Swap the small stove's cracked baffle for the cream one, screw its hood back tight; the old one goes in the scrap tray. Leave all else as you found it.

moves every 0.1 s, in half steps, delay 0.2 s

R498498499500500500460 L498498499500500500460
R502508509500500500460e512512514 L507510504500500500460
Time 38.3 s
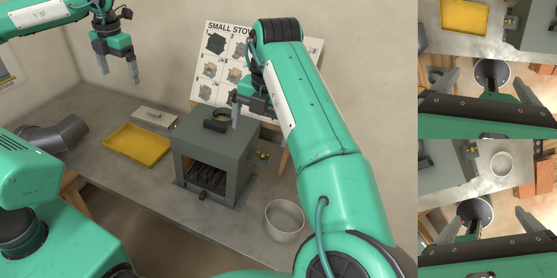C542 R526601361500600500585500448110e536573273 L433596418501600500586499448110e345564400

R510526524500498500460e527524529 L519530512499498502460
R520548544500496500465 L537554524499496502478
R526564560 L551570532
R527572569500496500500 L558580536500496500500e554518529
R527574571500494500500 L558582536500494500500e559518526
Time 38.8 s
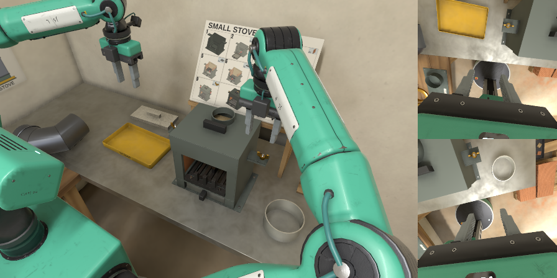C542 R530610370500600500586500449052e541578280 L441606423500600500586500450052e351566404

R527574569 L558580536e560522529
R527574569502496499500 L558580536502496499500e559528533
R529574569502496499500e521542567 L558580536502494499500e562530531
R529574569502494499500e521548569 L558582536501494498500e564534530
R526564560 L551570532e560532524
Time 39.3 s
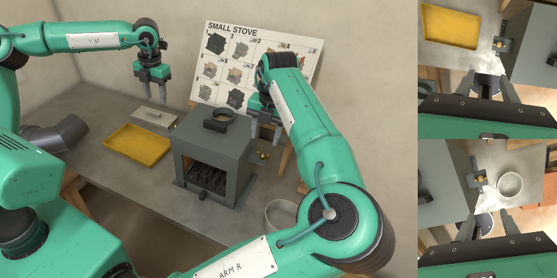C542 R537628387500600500588500453052e544582293 L455625432499600500588500453052e363570410

R518548545500498500500 L537552524501498498500
R507524525501498498500 L519528512
R500508508
R498498499 L499500498
hold
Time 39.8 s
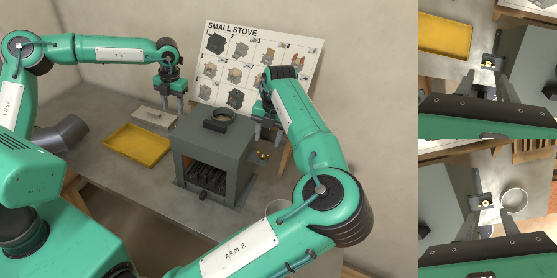C542 R542641400500600500589500455052e546590306 L466640439500600500590500456052e376577415

hold
hold
hold
R497496497 L496496499
hold
R496496499
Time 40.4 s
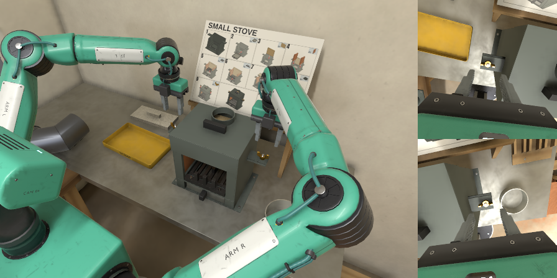C542 R542641400500600500589500455052e546590306 L466640439500600500590500456052e376577415

hold
hold
R505516483 L489518515
R510536466e533538474 L480538532e488540538
R514552460 L476556537e486548546
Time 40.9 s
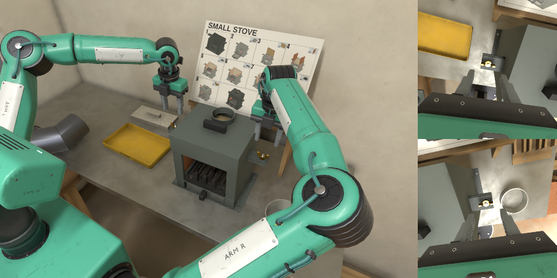C542 R543642398500600500589500455052e547591305 L465641440500600500590500456052e375577416

R512558466499502502500 L479564533e491540535
R507552477 L485558521
R502544488 L491546508
R497524495 L496524501
L498508499
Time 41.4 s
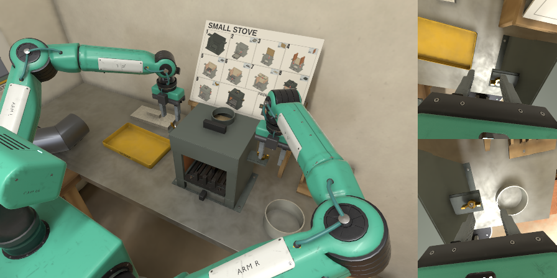C542 R546656392500600500589500454052e554599298 L461655447500600500590500456052e372586424

hold
hold
R515498498 L481498501
R530498499 L466498500
R531498509 L464498489
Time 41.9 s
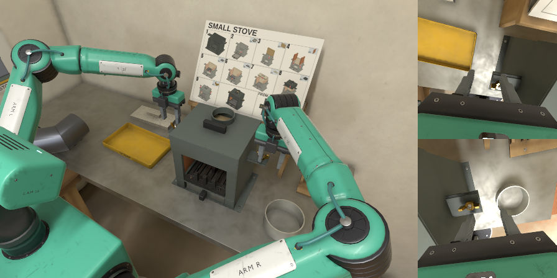C542 R547657391500600500589500455052e554600298 L460657447500600500590500456052e371586424

R522498523 L472496475
R515498532 L479498464e486488492
R512498535 L484498462499500502500
R498498535 L498498464
R482498530 L516498467
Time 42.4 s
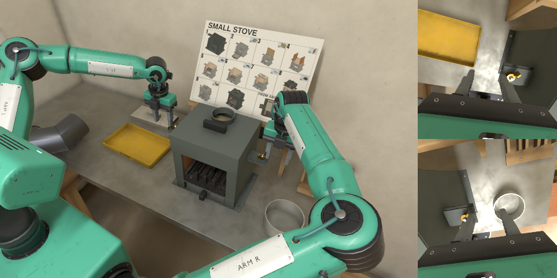C542 R553657396499600500589501455052e554601302 L454657442500600500590500456052e365585423

R466498521e488492526 L530498478
R462498509e490488514 L535498488
R463498491 L532498505
R470496474 L525498522
R477496466 L520498531
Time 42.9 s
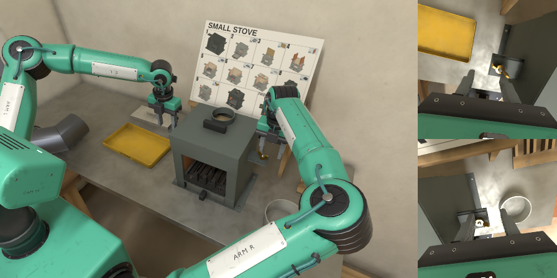C542 R546657401500600500589500455051e551599308 L461657437499600500590501456051e371583422

R482498463500500500500 L515498534
R498498464 L498498535e508510507
R514498467 L480498532e492506506
R528498475 L466498521e477504506
R533498487 L459498511e469502505
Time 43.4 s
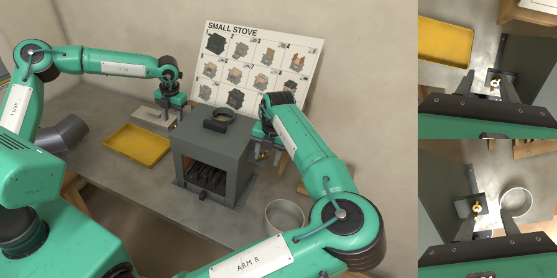C542 R545657393500600501589500454052e554599299 L462656446500600500590500456053e373586424

R532498505 L461498492e468496501
R525496522 L470498476e476492497
R520498531 L476498468e481492494
R515498534 L484498464e487492494
R500498534 L498498464e502494494
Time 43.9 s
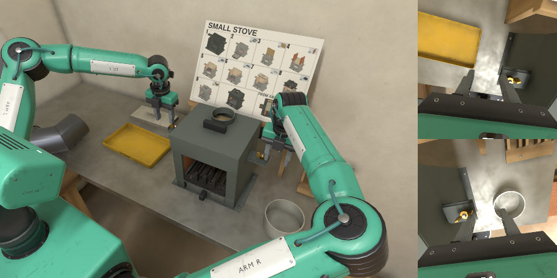C542 R552657395499600500589500455052e554601301 L455656444500600500590500456052e365584423

R484496533 L514498467e516494494
R468496524 L527498473
R463496512 L534498485
R462498493 L532498504
R467498477 L527498521
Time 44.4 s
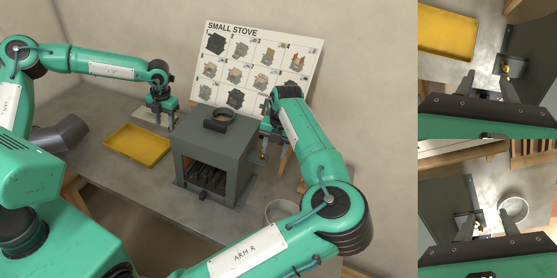C542 R548657402500600500589500454051e552600308 L459656437499600500590501456051e369583422

R474496467e503492476 L520498529
R481496465 L515498534
R496498463 L500498535
R512500466 L484498533
R527498473 L470500524e479504506
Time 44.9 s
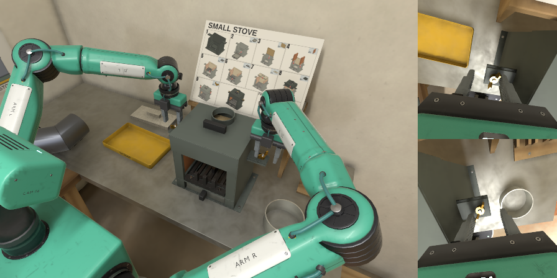C542 R543656395500600500589500454052e553599301 L463656444500600500590500456052e374586423

R534498485 L460498513e472498502
R532498504 L459498496e469494499
R525498520 L467498477
R520496529 L476498468
R515496532 L483498466
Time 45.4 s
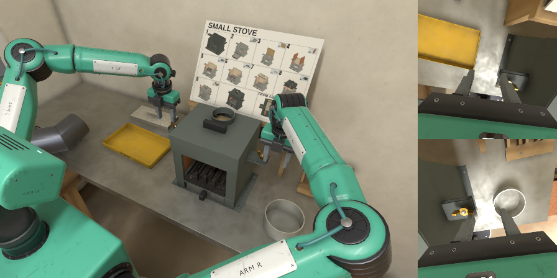C542 R551656393500600500589500455052e554601299 L456656445500600500590500456052e366585424

R502498534 L496498463
R486498533 L511498464
R469498526 L525498472
R462496514e488490519 L534498483e539498495
R461498497e493488502 L533498502
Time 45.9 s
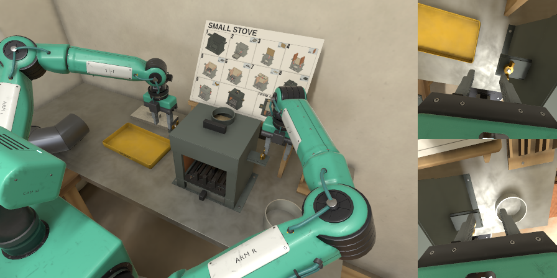C542 R552656401500600499589500455051e553601306 L456656438500600500590500456051e365583422

R467496479 L528498519
R474498469 L520498529
R479498464 L515498534
R495498463 L502498534
R509496465 L488498534
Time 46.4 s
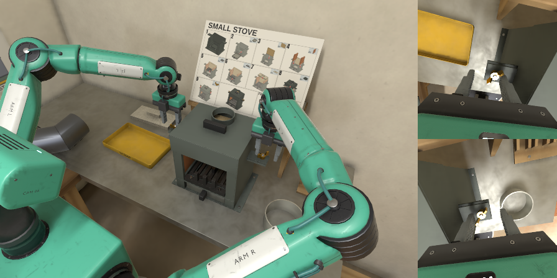C542 R543656397500600500589500454052e552599303 L463656442499600500590500456052e374585423

R523498472 L471498527
R532498483 L462498516e474500505
R534498500 L461498497e471494500
R528498517 L467498479e474492496
R521498527 L473498471e479492494
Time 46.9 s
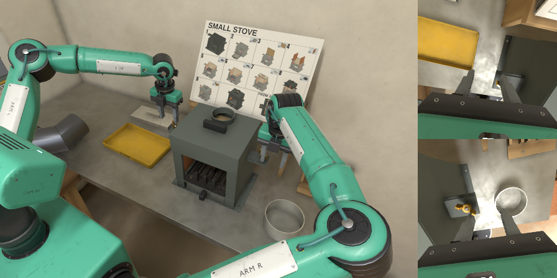C542 R550656392500600500589500454052e555600298 L457656447500600500590500456052e368586424

R515498532 L481498467e485492493
R504498535 L495498463e497492495
R490498534 L507498462e510494495
R475498528 L522498469e526498495
R464496516 L533498481e536502498
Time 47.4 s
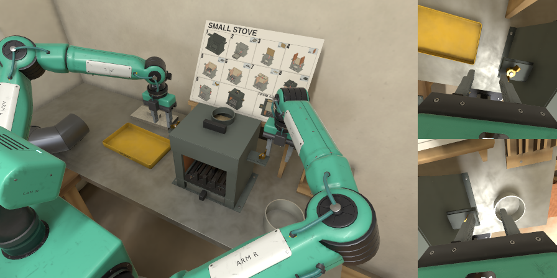C542 R552656400500600500589500455051e553601306 L455656439500600500590500456051e365583422

R461496499 L535498500e539506501
R464496481 L530498518
R473496471 L521498527
R479496466e503494476 L515498532
R492498464 L504498535
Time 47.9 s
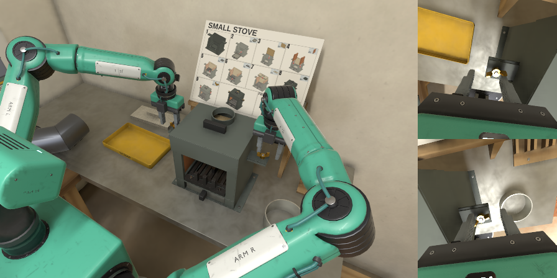C542 R544656399500600500589500454052e552599305 L462656440499600500590500456052e373584422

R505498464 L491498535
R520498468 L474498530
R531498480 L463498518
R534498498 L461498499e468494501
R531498516 L464498481e472488496
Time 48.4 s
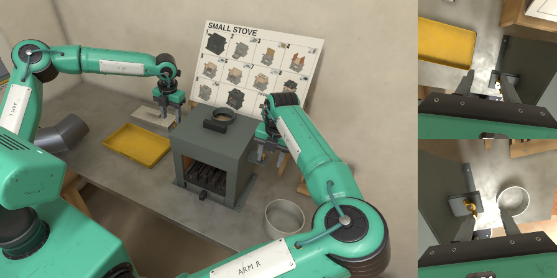C542 R546656391500600500589500454052e554599298 L461656447500600500590500456052e372586424

R523496526 L471498470e476490495
R516498530 L480498469e485494495
R502498534 L494498465e497494495
R491498535 L505498462e508494494
R477496528 L520498468e525496495
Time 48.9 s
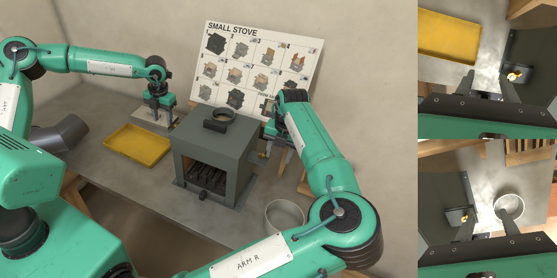C542 R553656398499600500589500454052e553601304 L454655441500600500590500456052e364583422

R468496517 L531498480e534500498
R467498505 L531498495e535504500
R472498496 L525500501
R475500505 L519500493
R476500516 L518502482
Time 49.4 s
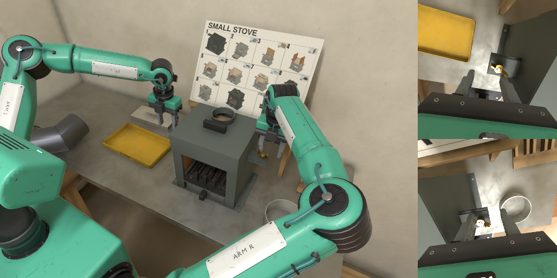C542 R547656402500600500589500454052e551599308 L460655437500600500590500456052e370582421

R477504499 L519504499
R478504477 L518504522
R487502475e503496482 L510502522
R493498488
hold
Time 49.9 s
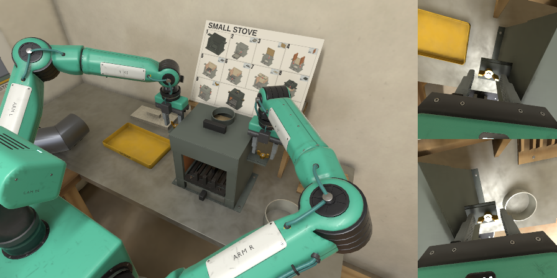C542 R542657400500600500589500454052e551599307 L466657438500600500590500456052e376585422

hold
L500500500500512500500
R498498499500500500460 L501500498500524500460
R498498499500500500460 L499500498501520498460
R496498499500500500460 L499498498501508498460e504500501
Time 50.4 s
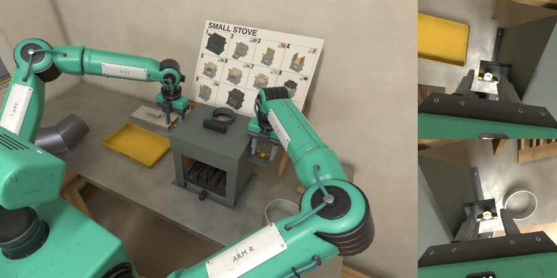C542 R541657400500600500589500454041e551598307 L466657439500600500586500449050e376586423

L498498499500500500490
L498498499500500500490
L496498499500500500490
hold
L499498498
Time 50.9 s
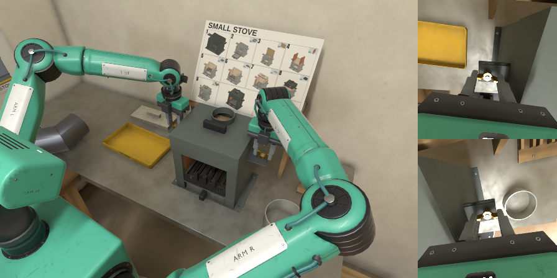C542 R541657400500600500589500454039e551598307 L466657439500600500584500446039e375585423

hold
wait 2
R498488499 L498488499
R498476499 L498476499
R498462499 L496464499500492500500
R496458499 L496458499500486500500
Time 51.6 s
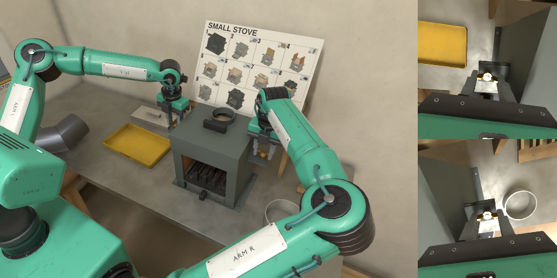C542 R541656400500600500589500454039e551598307 L466656439500600500584500446039e376585423

R496460499 L498460499500484500500
R499466498 L498468499500486500500
R501480498 L498480499e507492492
hold
R498498499
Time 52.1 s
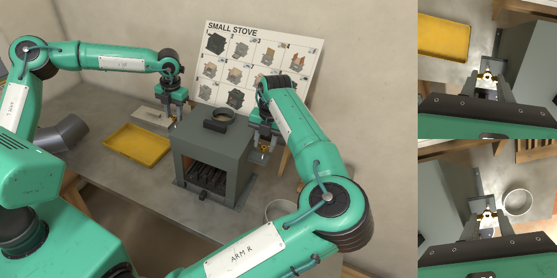C542 R541647400500600500589500454039e549595307 L466647439500600500590500456039e375582420

hold
R495498494 L495498496500498500500
R489496474 L482498484
R482496449e508494459 L464496468
R474494421e512494433 L442494449
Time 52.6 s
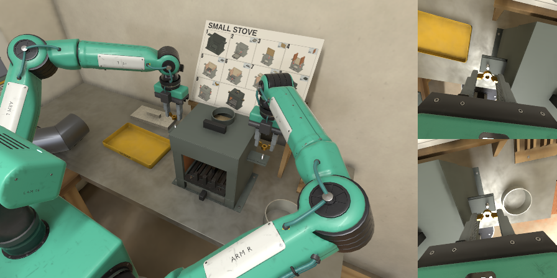C542 R541647399500600500589500454039e550595306 L465646438500600500590500456039e375581419

R468494400e517502417 L427494438
R464494391e519510410 L420502434
R466498391e517514411 L424514435
R466512398e516522413 L431538444
R469532403e517534424 L445562454
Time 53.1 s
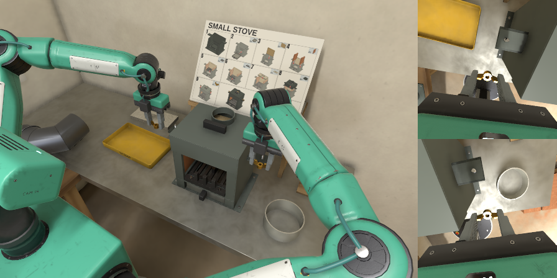C542 R534646376500600501589500454039e553595287 L449647424500600501590500456039e360577417

R475562423e518542441 L463582470
R483588447e518544462 L482594484
R490604472 L492602493e514550544
R495608488e524558503 L497602497
R496608499 L496600499e521562548
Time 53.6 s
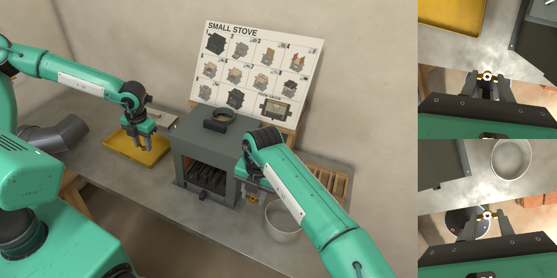C542 R529664356500600500589500454039e559606268 L440669415499600500590501457039e353582421

R499610498 L499598498501502498500e521566548
R497610497e518552516 L496600499e522566544
R497608497e519562518 L496598499e523574542
R498604499e514550521 L499590498e522570536
R498592499e511544520 L499578498e518566531
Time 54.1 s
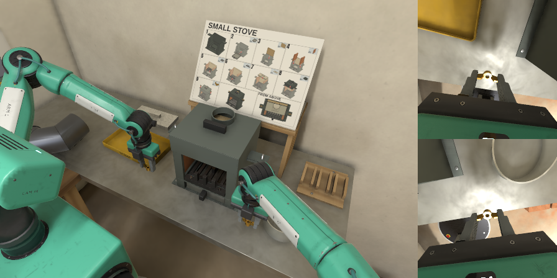C542 R528693356500600500589500454039e564621272 L439696415500600500590500456039e358599433

R499566498e509540513 L499554498e510552522
R499540498e506532506 L498532499e501540517
R498524499 L498518499
R498518499 L496516499
R498510499
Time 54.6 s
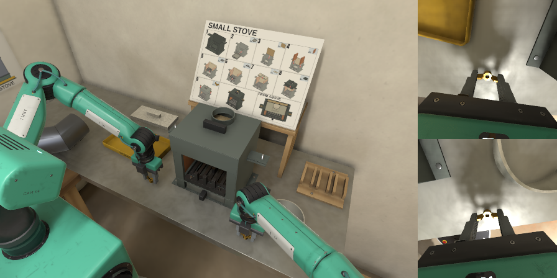C542 R528709356500600500589500454039e566629274 L440709415500600500590500456039e361610437

R499504498 L498504499
hold
hold
R499504498498500499517 L498502499500500500517
hold
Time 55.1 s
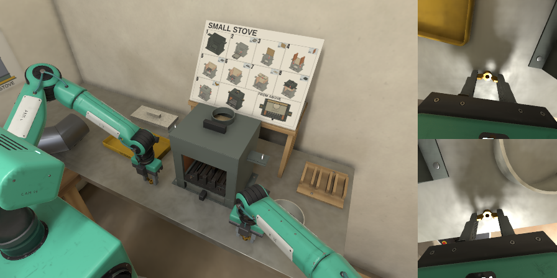C542 R528710356500600501589500454039e566630275 L439710415500600500590500456039e361611438

R498504499500500500500
hold
R498480499 L498486499
R498456499 L498466499
R498426499 L498442499
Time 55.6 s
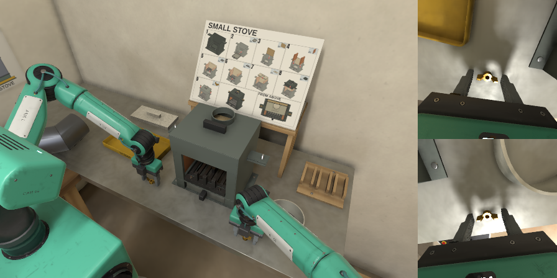C542 R528711356500600500589500454056e566630275 L439711415500600500590500456056e361612438

R496402499e494470486 L498420499
R496386501e491460489 L496408501500498500488
R498382501e490460491 L491410502
R498384501e492466493 L489422503500492500500
R498384499e490464497 L488434505500480500500
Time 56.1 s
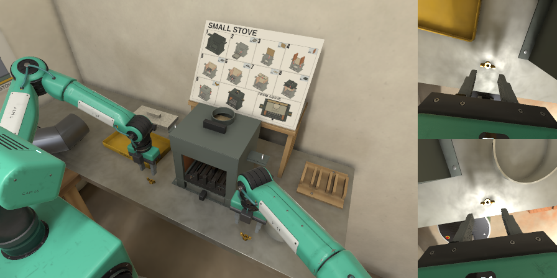C542 R528686356500600501589500454056e564622270 L438691415500600500590500457044e354603434

R498388499500504500470e487458500 L488442505500470500500
R498396499500514500500 L486444506500466500500
R498404501500524500500 L483446507500466500500
R497410503498534501500 L481448509499466502500e477474480
R496416507498538499500 L482448511499466502500e477474480
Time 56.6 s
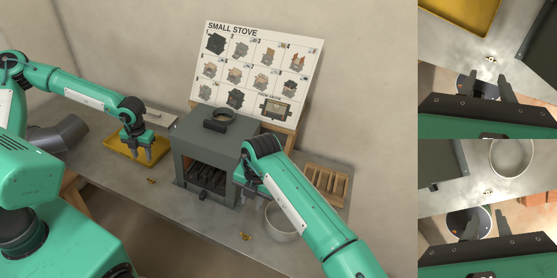C542 R528658356500600501584500446026e561613269 L435675417501600500598500480044e346596430

R493424510500540500500 L483448514500466500500e478478483
R488432517500540500500 L486452519500466500500e479482485
R486438525500540500500 L487456521500466500500
R486446533500540500500 L491458524500466500500
R482454538500540500500e477454541 L491460529502466501500
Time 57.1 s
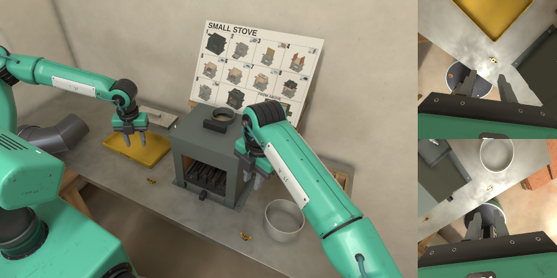C542 R526638360500600500560500420026e557602274 L432662421500600500599500511044e340590425

R478462546500538500500e473452546 L493462531502466501500
R476468553501538498500 L493464536500468500500
R472476558500540500500 L497468539500468500500
R470484566500540500500 L499470544500466500500
R468490572500540500500 L501472546502466501500e511488493
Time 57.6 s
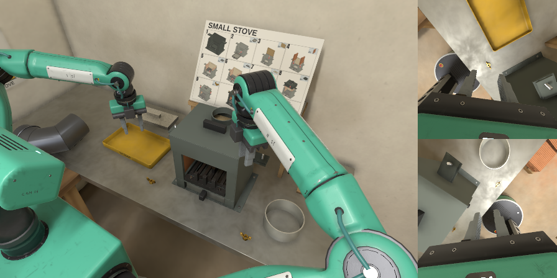C542 R520629373500600500528500404026e551591286 L430653430500600499591500541044e338587422

R466496577502538499500 L502474549502466501500e514488494
R464498579502538499500 L502474549502466501500e516490496
R464498579502540501500 L504474549500466500500e515500505
R464498579500540500500 L504474549500468500500e515512513
R465498579501538498500 L504476549502468501500e516514515
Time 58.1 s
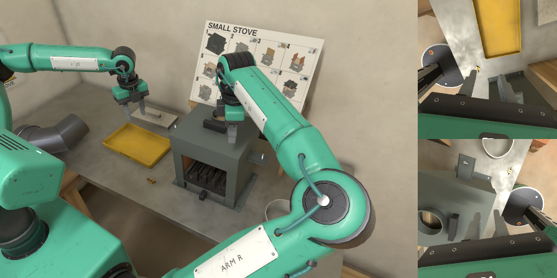C542 R512628393500600500492500400026e541583305 L431646443500600500574500567044e341585421

R464498579502538499500 L501476551502466501500
R464498577502540501500e446490574 L504474549502466501500
R471508562502534501500 L503476545502468501500
R481522542502522501500 L503480539502474499500
R492524520502510501500 L503484526501482498500
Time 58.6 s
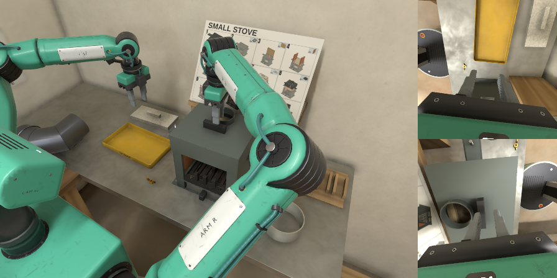C542 R502629414500600499458499409026e528580324 L432640457500600500551500586044e345586423

L502490509500492500500
hold
R499498496
L501498498
hold
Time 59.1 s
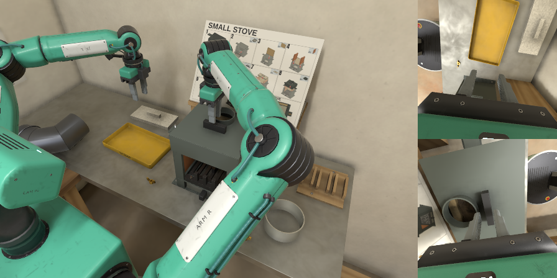C542 R501632416500600500454500411026e527581326 L432638460500600500544500590044e346586423

hold
R501500496 L503498497
hold
hold
R501498496
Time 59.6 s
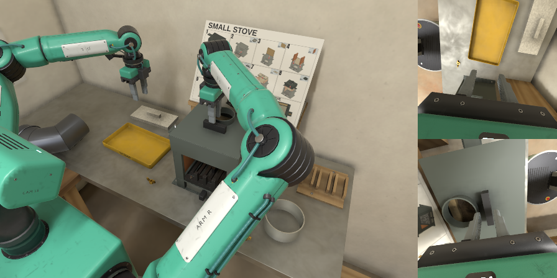C542 R501632416500600500455500411026e528581326 L432638460500600500544500590044e347586423

hold
R499500496
R498512493
R498526491
R500536492
R501538496
R501530498
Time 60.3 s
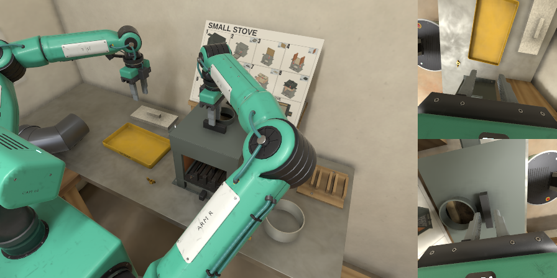C542 R501636415500600500455500411026e529583326 L432638460500600500544500590044e347586423

R500520500
R499510498
hold
R501498498
R501498498501498498474
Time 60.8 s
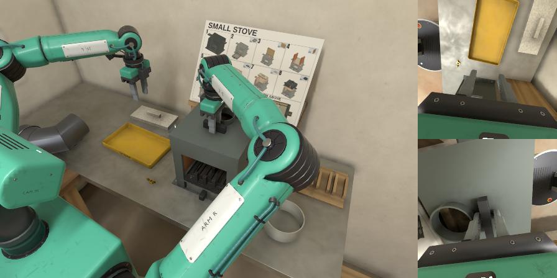C542 R501642415500600500455500411026e531584326 L432638460500600500544500590044e347586423

hold
R499498498500500500500
hold
hold
hold
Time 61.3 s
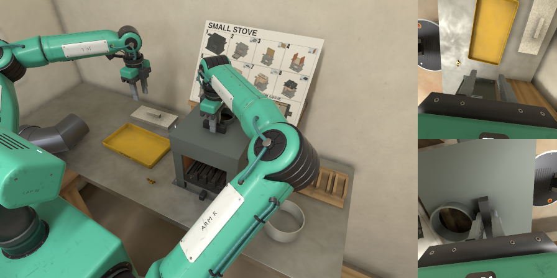C542 R502642416500600500455500411016e531584326 L432638460500600500544500590044e347586423

R499480498e491492502
R499462498
R499434498
R497416495
R500394494 L498496493
R509396490e479476494 L502498492
R534418479e498484479 L523498486
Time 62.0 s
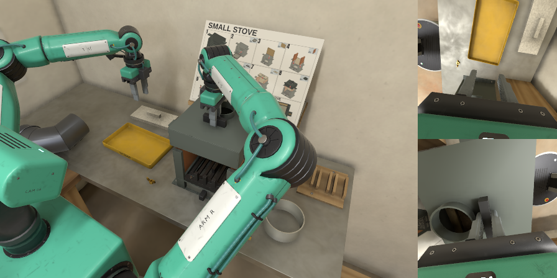C542 R502631415500600499455499411016e527580326 L432638460500600500544500590044e347586423

R562448462e520494462 L548498473
R585470446e538504451 L577498459
R593480441e543510446 L595498449
R591488440e543514446 L600498447
R588488443e539516447 L599498449
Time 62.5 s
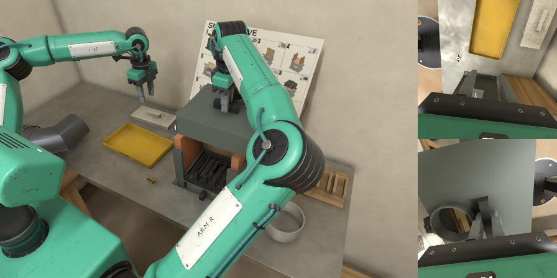C542 R515618407500600500455500410016e533579315 L444638455500600500544500590044e359583423

R586488443e537518448 L597498448
R586488443e533520452 L597498448
R588486443e530520455 L598498446
R588486443e526518456 L597498448
R586488443e525518459 L597498448
